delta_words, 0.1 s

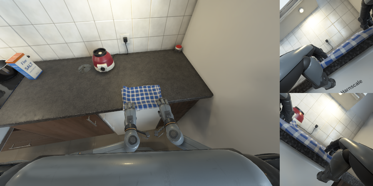R 132 596 299, -10 74 66, -10 -67 74, 64, tips 17 8 124, 27 87 125, 6 91 124, -16 88 121. L -52 596 274, -9 74 67, 10 67 -73, 64, tips 17 -9 124, 27 -88 125, 6 -91 124, -16 -88 121. Base. Head -2 55. Camera 1489, 0 82 57, 100 0 0

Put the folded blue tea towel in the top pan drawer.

R left 1 up 5 away 5 tipaway 3 tipleft 1 close 11t500511500i500494500m500495500r500495500 L left 1 up 4 away 5 tipaway 3 tipleft 1 close 2t500502500i500501500m500502500r500502500
